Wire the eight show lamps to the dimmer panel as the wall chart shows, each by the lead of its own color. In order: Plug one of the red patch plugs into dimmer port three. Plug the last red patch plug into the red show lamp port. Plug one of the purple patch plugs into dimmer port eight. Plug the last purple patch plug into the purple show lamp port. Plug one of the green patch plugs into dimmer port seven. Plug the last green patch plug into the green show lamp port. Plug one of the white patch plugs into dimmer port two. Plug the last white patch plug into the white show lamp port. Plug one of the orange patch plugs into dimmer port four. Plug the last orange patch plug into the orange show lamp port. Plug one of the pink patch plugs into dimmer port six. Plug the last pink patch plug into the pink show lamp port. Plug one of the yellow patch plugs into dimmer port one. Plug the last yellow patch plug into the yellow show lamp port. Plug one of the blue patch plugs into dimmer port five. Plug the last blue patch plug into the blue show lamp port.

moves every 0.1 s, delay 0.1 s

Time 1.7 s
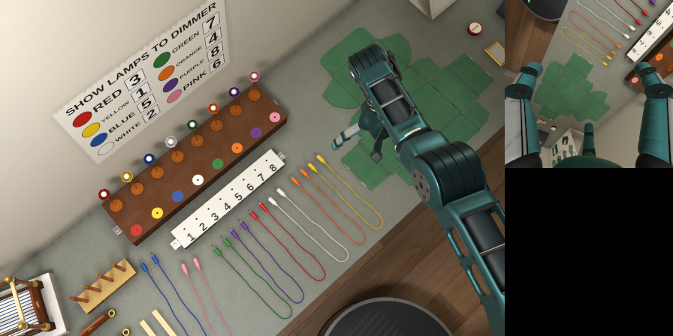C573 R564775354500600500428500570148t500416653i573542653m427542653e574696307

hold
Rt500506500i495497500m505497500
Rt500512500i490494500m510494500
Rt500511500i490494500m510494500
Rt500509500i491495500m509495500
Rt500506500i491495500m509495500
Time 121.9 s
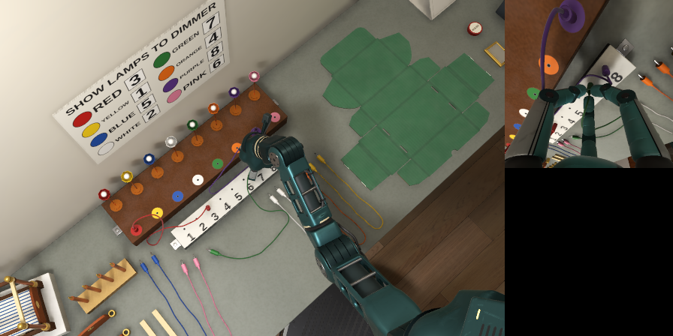C573 R500842357492600498573504432013t500484652i512507652m487507652e547800289

Rm499501500
R501500500
R501497500
R501493500
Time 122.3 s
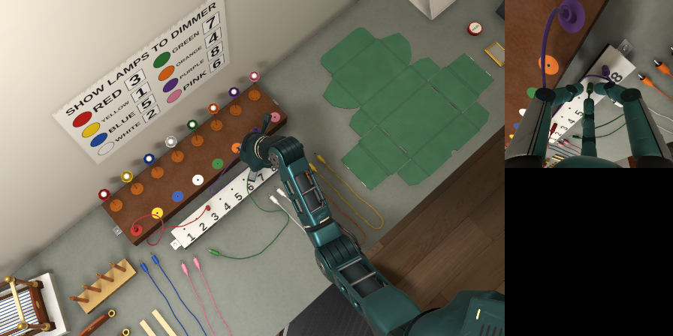C573 R500842357492600497573504432021t500481653i516509652m484509652e547800289

R500486500
R500480500
R500472500
R500466501
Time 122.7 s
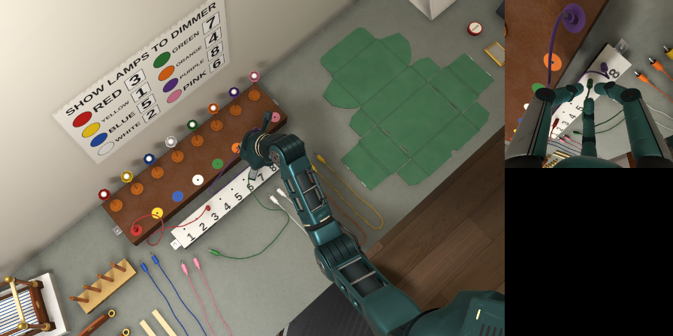C573 R500836357492600498573504432021t500481653i516509653m484509652e546799290

R500461501
R500464497500498499500
R495482481502491496500
R490503464505482493500
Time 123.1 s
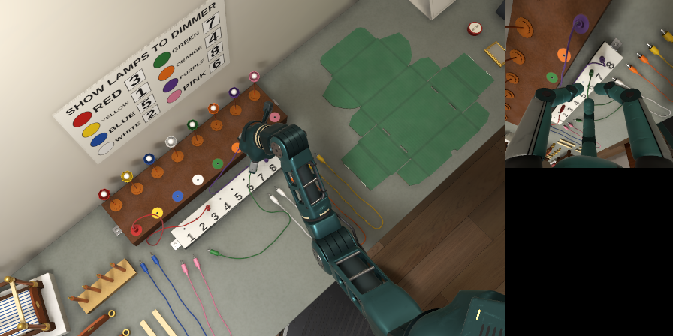C573 R500822357492600498573505432021t500481653i516509653m484509652e544795294

R488512458507474491500
R489510462509470490500
R490507467510467491500
R492507470510466492500
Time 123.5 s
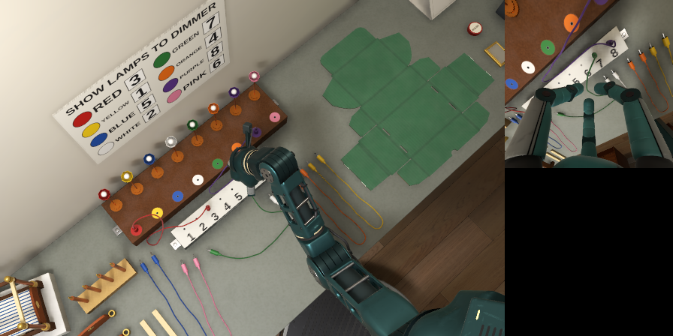C573 R496824342503600507592500460021t500481653i516509653m484509652e542801285

R493506472510466493500
R493506472511466494500
R493506472511466496500
R494506473511466497500
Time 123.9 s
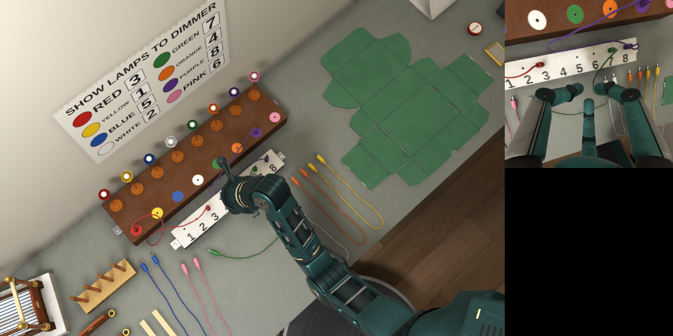C573 R493826331505597525600493507021t500481653i516509653m484509652e543806275

R495506474511466499500
R495507475512466500500
R495508475512466501500
R496508476512466502500
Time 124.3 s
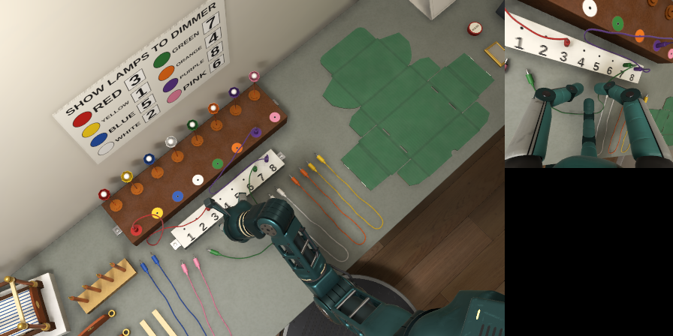C573 R490829320491591541585485551021t500481653i516509653m484509652e548811266

R496508476512466503500
R496509476511467505500
R495511476511467506500
R496512477511467507500
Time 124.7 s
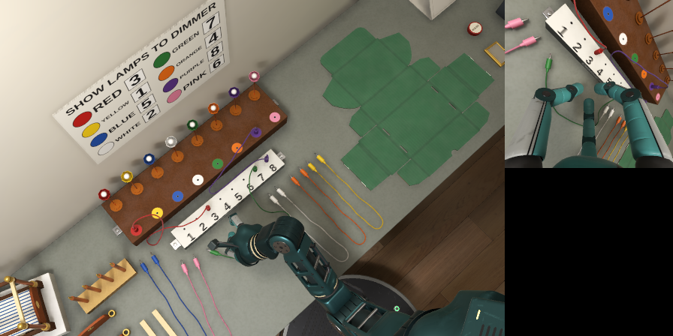C573 R488832310466582546553477582021t500481653i516509653m484509652e556815258

R496514478511468508500
R496516478510470509500
R496519481508476508500
R496520486506482506500
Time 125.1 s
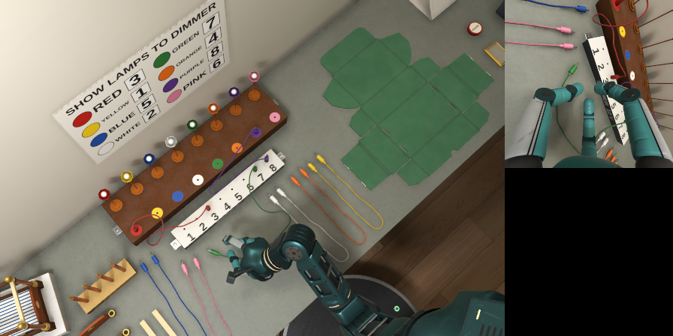C573 R485837301438570536516467593021t500481653i516509653m484509652e563817251

R497516492503490503500
R499512496
R500506499
R500503500500500500500
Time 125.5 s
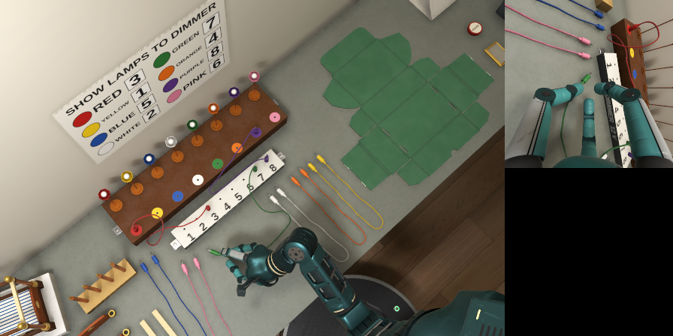C573 R484844296429565528502462593021t500481653i516509653m484509652e566818248

R500500500
hold
hold
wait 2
R491504504
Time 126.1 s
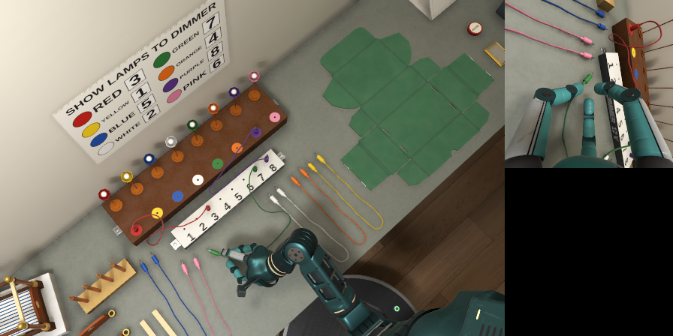C573 R484844296429564528502462593021t500481653i516509653m484509652e566818247

R482507507
R477509509
R479510508
R485511506
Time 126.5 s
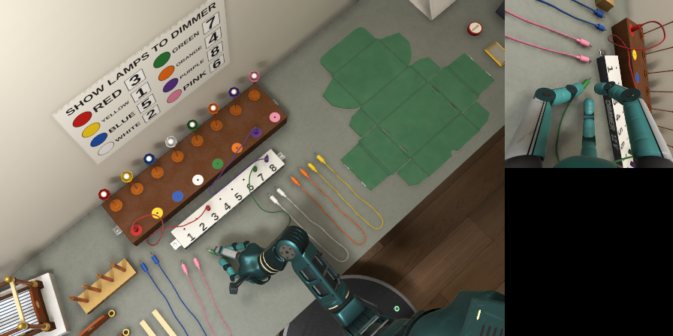C573 R478847298429564528502462593021t500481653i516509653m484509652e563817251

R491510504
R496509502
R499508500
R500506500
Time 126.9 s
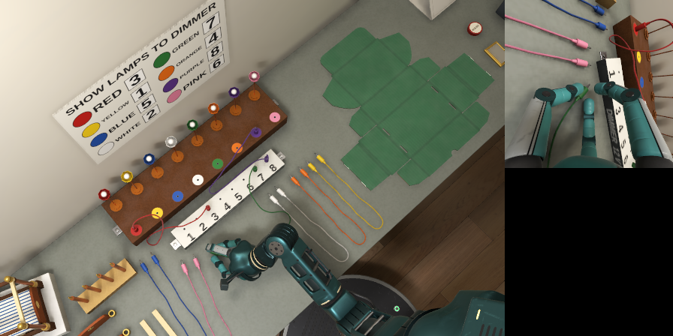C573 R474851300429565528502462593021t500481653i516509653m484509652e560817253

R500504500
R500502500
hold
hold
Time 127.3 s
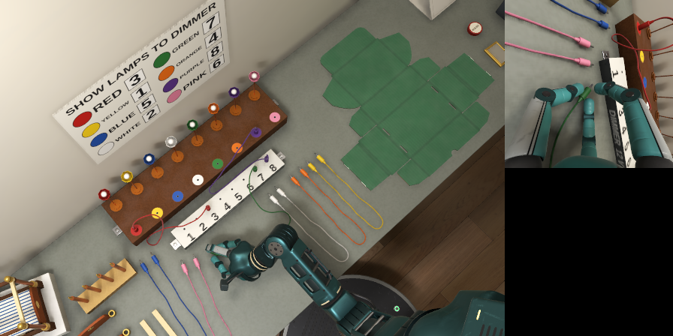C573 R473853300429564528502462593020t500482652i516509653m484509652e560817253

hold
Rt500502500i497499500m502499500
Rt500505500i496497500m504498500
Ri495497500
Rt500504500i495497500m504498500
Rt500501500i499499500m501500500
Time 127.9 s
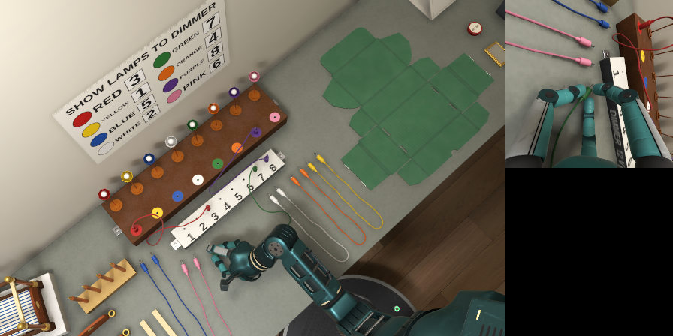C573 R474853300429565528502462593013t500486652i513508653m486508652e560817253

Rt500503498i496498497m505497497
Rt500506497i493496495m508495495
Rt500505497i495497496m507496496
Rt500503499i499500500m503498499
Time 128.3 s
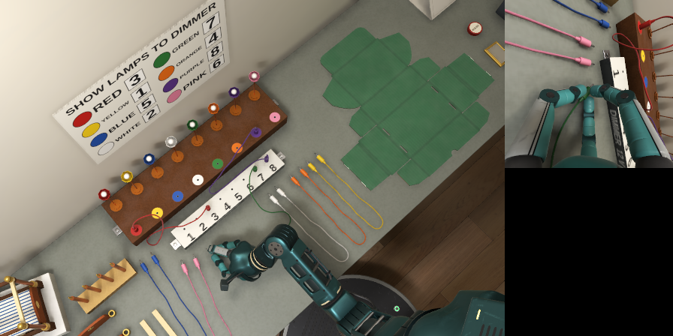C573 R474853300429565528502462593008t500487652i508505650m488507652e560817253

R500500500
hold
R500498500
R500494500
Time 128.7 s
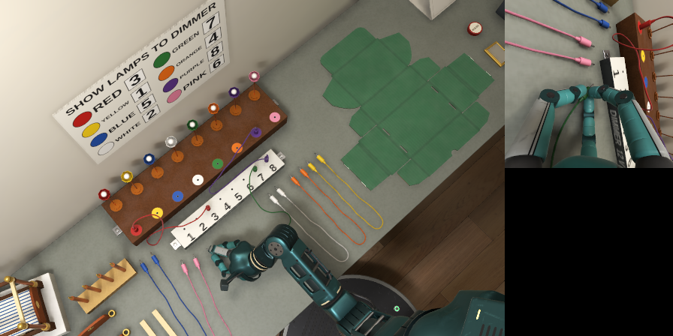C573 R474853300429565528502462593007t500487652i507504650m488507652e560817253

R500489500
R500482501501500501500
R500467503504500503500
R501452506506501506500
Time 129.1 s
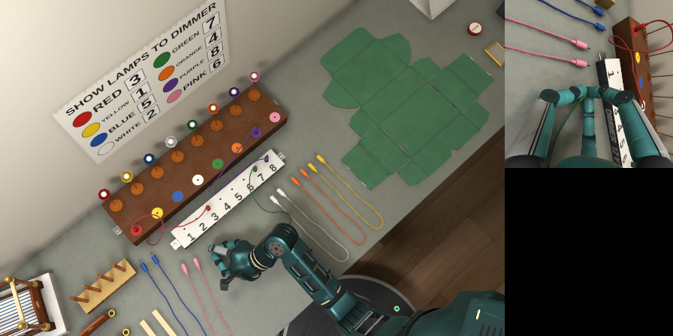C573 R474849300429564528502462592007t500487652i507504650m487507652e560817253

R502445513507504507500
R502447521508507507500
R501453532507509506500t500504498i499500499m505497497
R503461540505512505500t500503499i501500500m504497498
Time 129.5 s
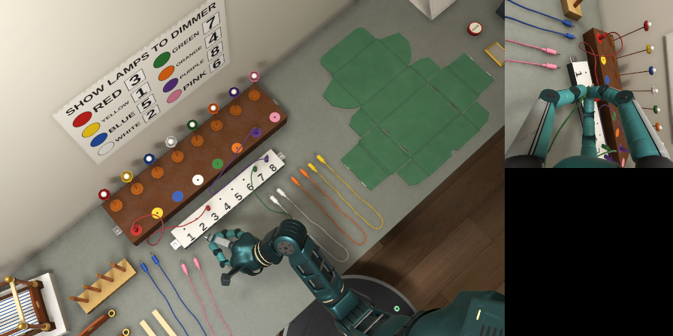C573 R474828306425555538511453588007t500487652i507504650m487507652e559816255

R510474546502517504500m503498498
R519489546500520503500
R528511536497520500500
R532531524494517498500
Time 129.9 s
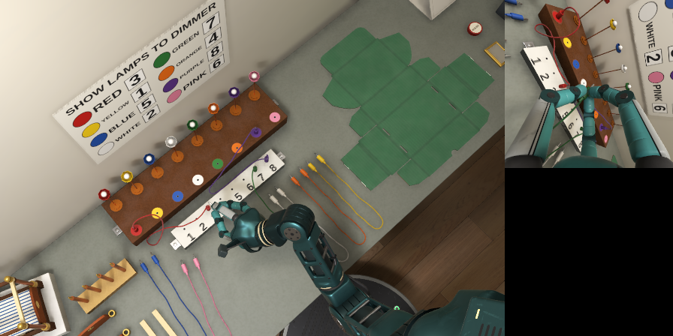C573 R478816324433549555532452582007t500487652i508504650m488507652e556815261

R526546514491512496500
R518552510490508495500
R509548506491504495500
R503539503493502495500t500503498i499500500m504497498
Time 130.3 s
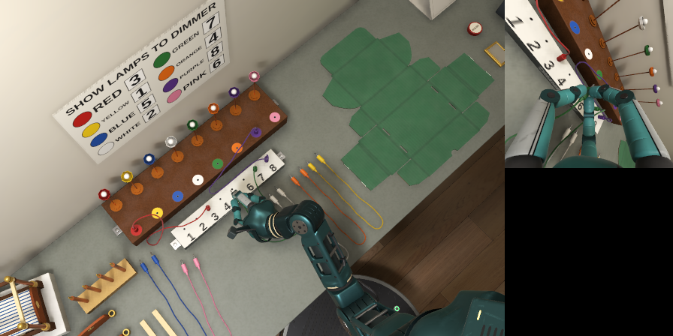C573 R489833332446558561545459579008t500487652i508504650m487507652e560816259

R500526501t500504498i498499500m505497498
R500516500t500503498i499500500m504497498
R501510499i501500500m503498499
R500507499
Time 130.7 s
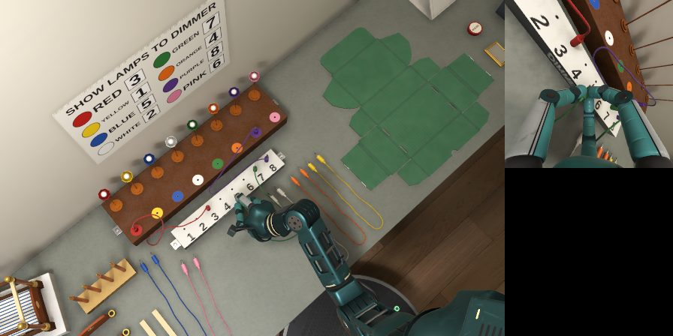C573 R490845333450564558544462581007t500487652i507504650m488507652e561816259

R500505500
R500505500t500502499
Rt500503499i499500500m504497498
Ri498499500m505497498
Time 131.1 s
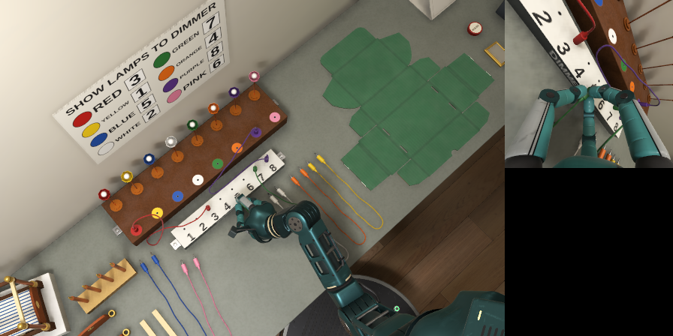C573 R490847333449564558544461581007t500488651i508504650m488507652e561816258

Rt500504499i497498499m506497498
Rt500505498i496498498m507496497
Rt500504498i497498498m505497497
R500505500t500501499i499499499m502499499
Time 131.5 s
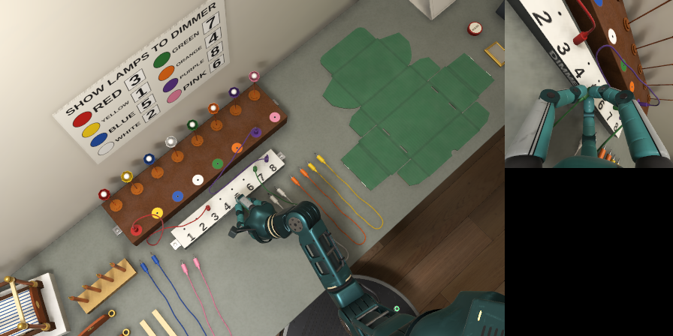C573 R490847333449564558544461581007t500488652i508504650m488507652e561816258

R500506499t500499500i501500500m499500500
R501507498t500498500i502501500m499501500
R502509498t500498500i502501501m498501500
R502509498i501501500
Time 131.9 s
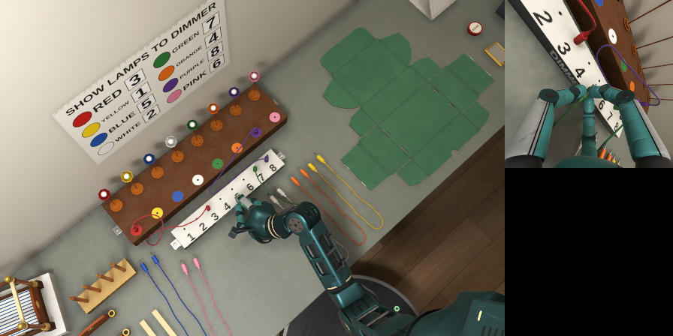C573 R491847332449563558544461581010t500486652i509505650m487508652e561816257

R501508498t500499500
Ri496498498
R500507500t500501501i500500501m501499501
Rt500504501i501500501m503498501
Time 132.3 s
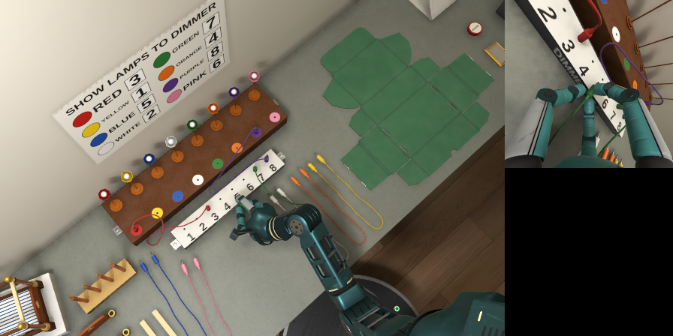C573 R491849332449563559544461581016t500485652i515509652m486508652e562816257

hold
Rt500505500m505497500
Rt500506500m505497500
Rt500506500m505497500
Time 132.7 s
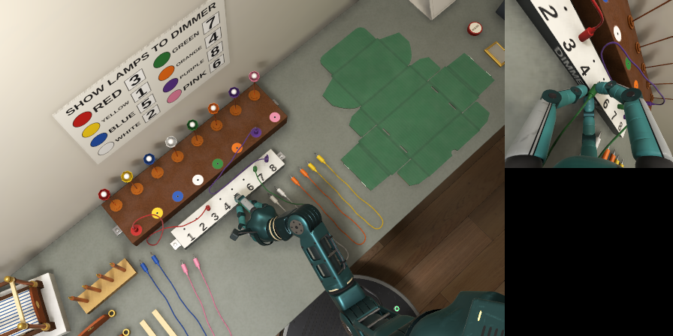C573 R491849331449563558544461581014t500489653i518510653m489506653e562816256

Rt500501499i498499499m505497499
Rt500503498i495497498m504498498
Rt500506496i489494495m508496495
Rt500510495i485491493m511494492
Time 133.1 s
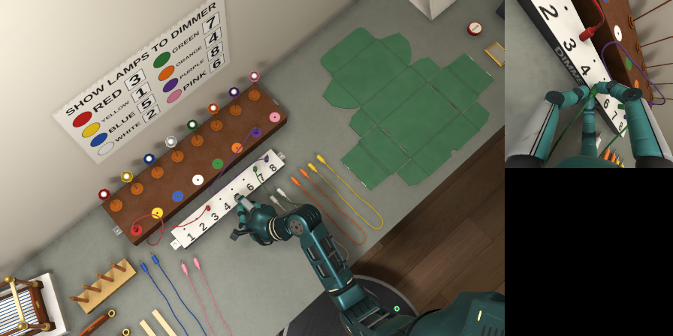C573 R491849331449563558544461581010t500491653i519511653m492504653e562816256

Rt500510495m511494492
hold
Rt500508496m510495494
Rm510495494
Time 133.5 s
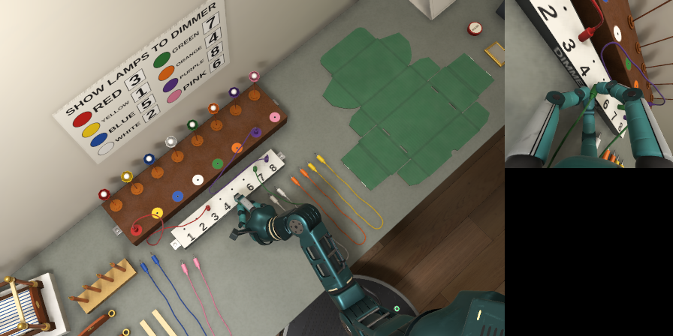C573 R491849332449563558544461581007t500494652i519511652m494504651e562816257

Rm511495494
R501503500t500512493i481489490m515491490
R501499500t500521487i469482480m526485479
R500495500t500529478i460477467m535480465
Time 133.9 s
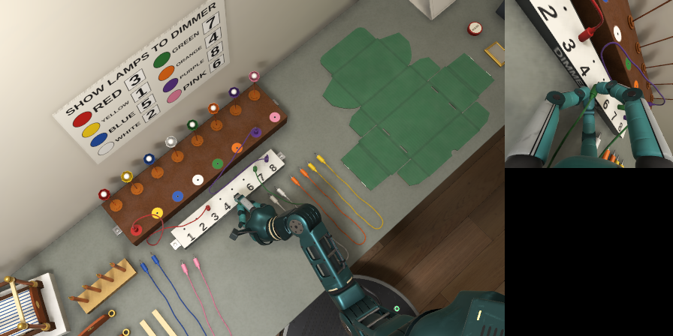C573 R491849332449563558544461581006t500494652i518511652m494504652e562816257

R500491500t500529478
R500488499t500527480i464479471m533481468
R500484500t500522485i470483479m527484477
R500482500t500521486i472483480m526485478
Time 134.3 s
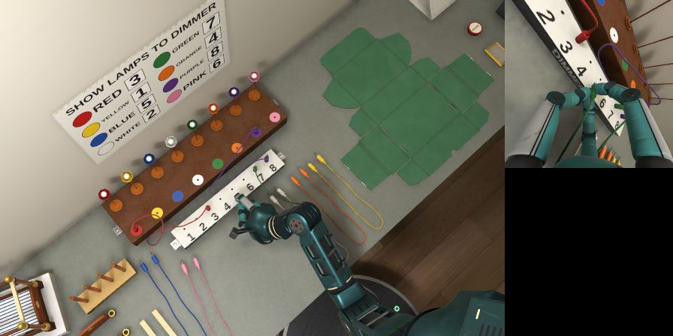C573 R491846332450564558544462581004t500495651i516509652m494503651e562816257

R500481501
R500483500
R500489500
hold
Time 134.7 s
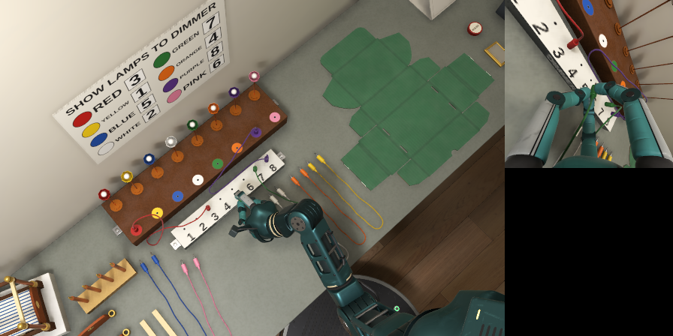C573 R491839332450564558544462581004t500495651i516509652m494504651e561816259

hold
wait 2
R500501500e501495499
Re501490498
Re502486497
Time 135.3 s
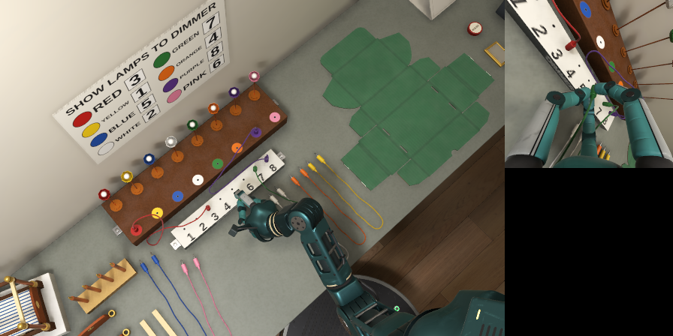C573 R491838332450564558544462581004t500495651i516509652m494504651e560815259

R500500500e502486497
Re502487497
R500499500
hold
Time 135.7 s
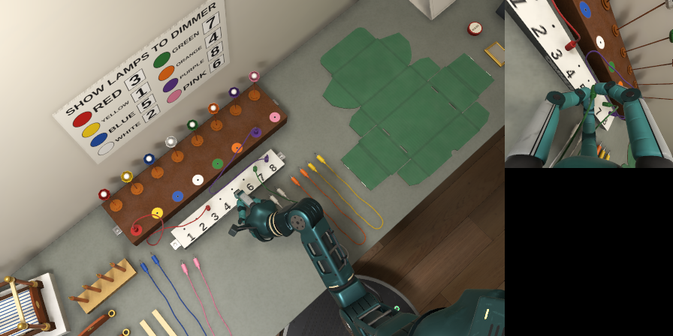C573 R491838332450564558544462581004t500495651i516509652m494504651e561810258

R500500500
hold
hold
R498488502499502500500
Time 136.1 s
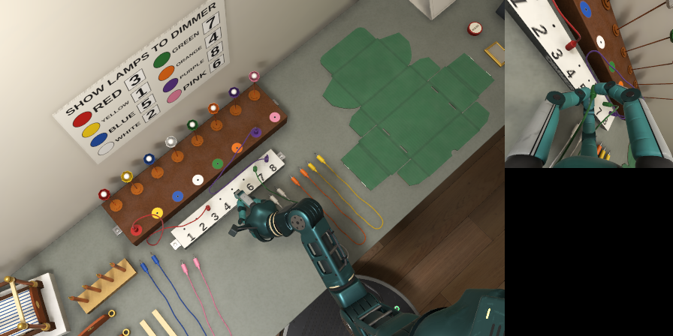C573 R491838332450564558544462581004t500495651i516509652m494504651e561809258

R497478504497505500500
R494474508492513499500
R492479511487522499500
R490483514484528500500
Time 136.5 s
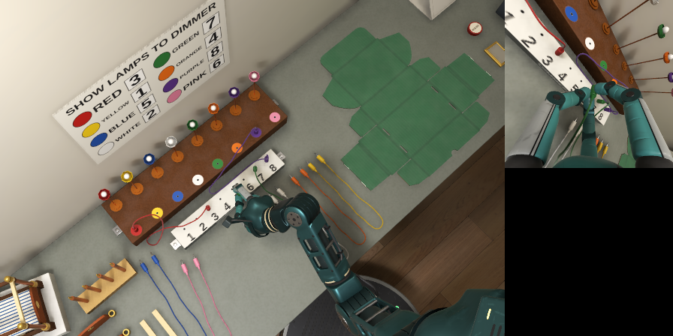C573 R490830334458569559554467577004t500495651i516509652m494504651e559808261

R490488514482529501500
R490491514482530501500t500522485i469482478m528484476
R491492514482531502500
R491494514482531503500t500521486i471483480m527485478
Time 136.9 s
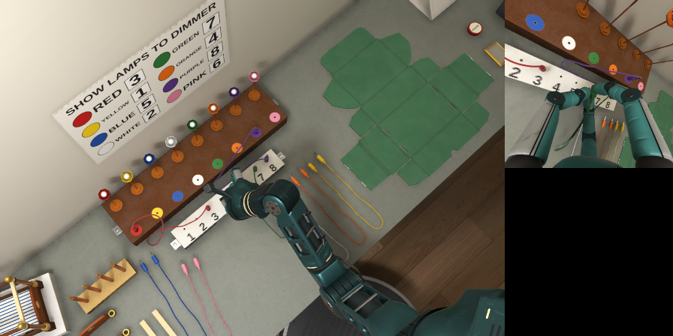C573 R486825340481583553583484554004t500495651i516509652m494503651e550804270

R491496514482531504500t500524483i468481476m530483474
R491498514482531505500t500526480i465479471m533481469
R491498515482531507500t500529477i462478467m535480464
R492499516482531508500t500529478m535480465
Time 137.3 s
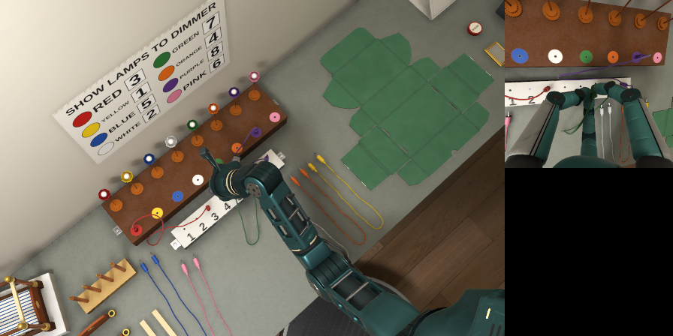C573 R483824345496594534599499515004t500495651i516509652m494503651e541797279

R492501516482530508500
R492503516483530509500
R491504516483530510500
R491507517483530511500
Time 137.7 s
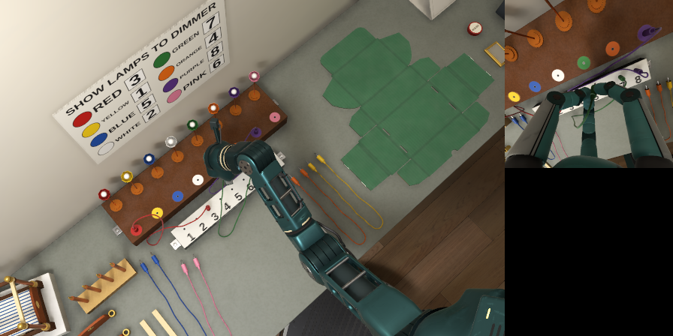C573 R479825351494599511595509471003t500495651i516509652m494503651e537790288

R491509518484528512500
R491513516487523510500
R491516514491518508500
R493514510495510505500
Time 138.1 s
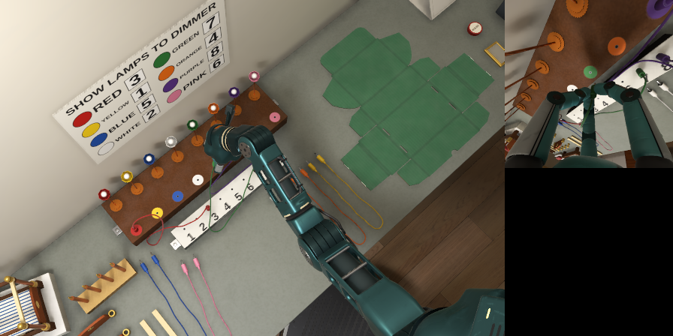C573 R475830358480598494576511436003t500495651i516509652m494503651e536784294

R496510505
R498504502
R500502500501500500500t500524483i467481475m530482473
Rt500520486i471483479m526485478
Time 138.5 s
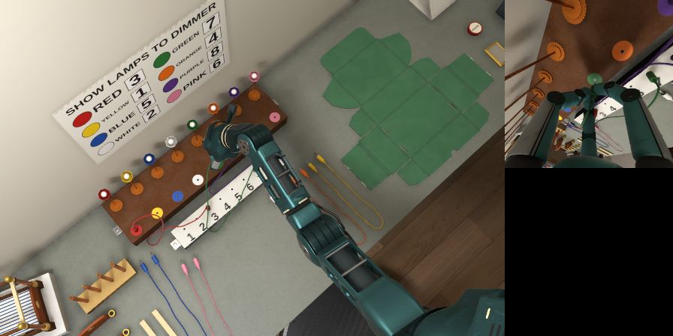C573 R473833360477597492572512432003t500495651i516509652m494503651e536781297

hold
hold
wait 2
R498503501501500498500
R496507502501500497500
